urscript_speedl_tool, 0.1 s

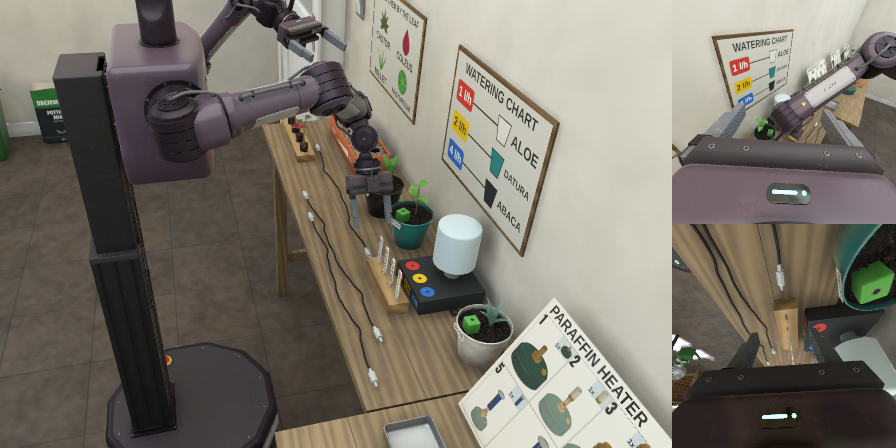R 119 871 1239, 12 88 -45, 97 -2 23, 72. L -9 512 1455, 71 26 -65, -67 -2 -74, 110. Base. Camera 1000, 2 58 81, 100 -3 0

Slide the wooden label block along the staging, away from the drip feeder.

speedl(in_tool([0.046, 0.007, 0.118, 0.05, -0.11, -0.04]), a=5) # right
rq_move(88) # right
speedl(in_tool([0.000, 0.000, 0.000, 0.00, 0.00, 0.00]), a=5) # left
rq_move(0) # left
set_base([0.000, 0.000, 0.00])
